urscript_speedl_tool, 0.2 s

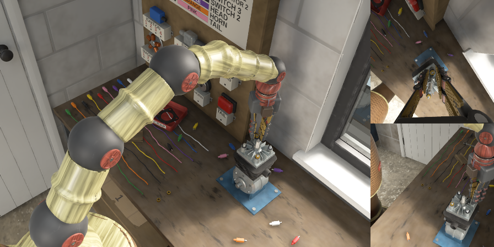R 263 1047 937, 0 100 1, 99 0 10, 20. Base. Camera 1306, 1 73 68, 100 -2 0

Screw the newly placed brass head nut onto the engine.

speedl(in_tool([0.001, 0.000, -0.003, 0.03, 0.00, -2.20]), a=5)
rq_move(216)
set_base([0.000, 0.000, 0.00])
